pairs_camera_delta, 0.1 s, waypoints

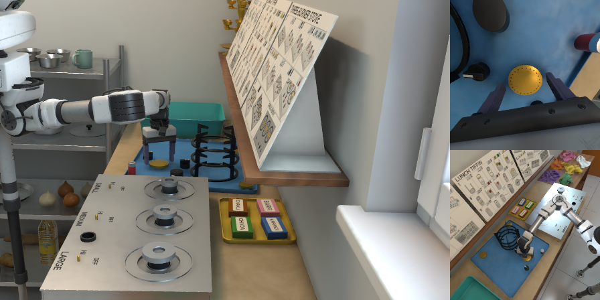R -237 34 1788, -5 94 33, -89 11 -45, 84. Base. Camera 667, 5 -94 -33

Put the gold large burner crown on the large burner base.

position x=+0 y=+5 z=+1 | base forward=+0 left=+0 turn_left=+0.0
